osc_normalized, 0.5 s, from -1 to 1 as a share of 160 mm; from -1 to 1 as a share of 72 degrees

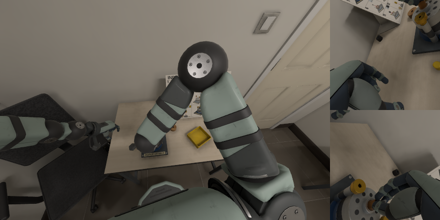R 395 -28 123, 3 -3 -100, 99 -10 3, 0, tips 14 31 104, 19 44 104, 5 45 102, -8 34 52. L 461 165 112, 0 1 -100, -67 74 0, 26, tips 13 -13 104, 13 -66 105, 5 -36 62, -8 -34 55. Base. Head -16 51. Camera 123 -20 648, 61 -18 -77, -28 -96 0

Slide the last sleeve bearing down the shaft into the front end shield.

[0.005, -0.001, -0.027, 0.000, 0.000, 0.000, 1.00, 0.007, 0.048, -0.020, -0.006, -0.028, -0.009, 0.000, -0.018, -0.010, 0.000, 0.008, -0.023, 0.000, 0.000, 0.000, 0.000, 0.000, 0.000, 0.36, 0.000, 0.000, 0.000, 0.000, 0.000, 0.000, 0.000, 0.000, 0.000, 0.000, 0.000, 0.000, 0.000, 0.000, 0.000, 0.000, 0.000]
